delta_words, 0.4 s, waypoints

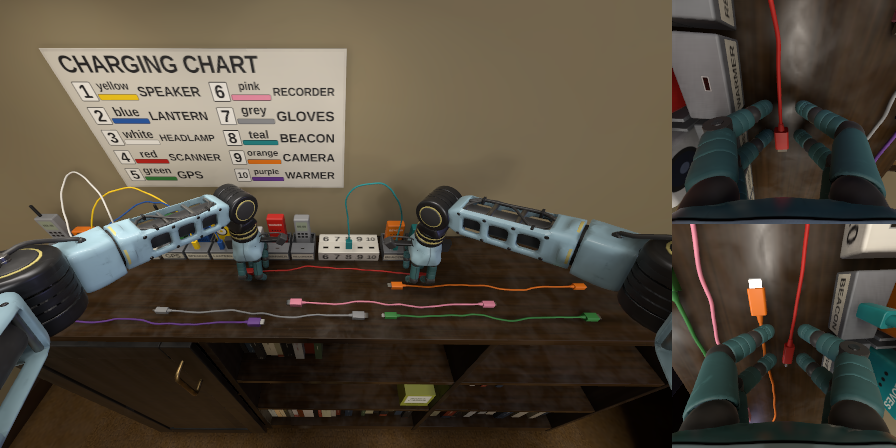R 198 547 409, 0 100 7, 3 -7 100, 23, tips 19 -17 131, 19 22 131, -19 22 131, -19 -16 131. L -204 561 425, 0 100 1, 5 1 -100, 23, tips 19 19 131, 19 -20 131, -19 -20 131, -19 19 131. Base. Head 0 43. Camera 576, 0 68 73, 100 0 0

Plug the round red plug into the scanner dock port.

R left 1 down 10 away 9 tipnear 4 cw 1 close 5t500501500i500496500m500496500r500499500 L left 1 down 2 away 1 tipaway 0 open 2t500500500i500497500m500500500r500501501 E500500
